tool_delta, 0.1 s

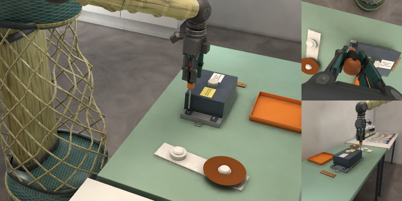R 162 693 1248, 0 100 0, 48 -1 88, 30. Camera 1701, 2 54 84, 100 -3 0

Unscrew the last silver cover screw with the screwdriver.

R500501502500500448491
